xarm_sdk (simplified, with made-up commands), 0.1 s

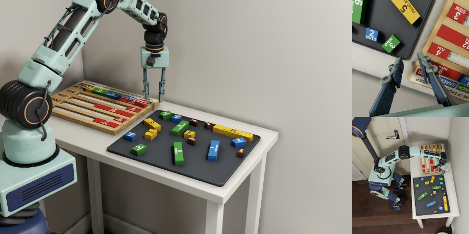R 604 112 75, 0 1 -100, -78 62 1, 35. Base. Camera -548 -1069 845, 65 60 -46, 69 -73 1
arm.set_servo_cartesian([603.7, 112.2, 75.4, 179.3, 0.5, -128.4])
arm.set_gripper_position(216)
base.move(0.0, 0.0, 0.0)

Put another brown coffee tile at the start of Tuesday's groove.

arm.set_servo_cartesian([613.5, 63.1, 74.4, 179.7, -0.1, -141.9])
base.move(-0.2, 0.0, 0.0)
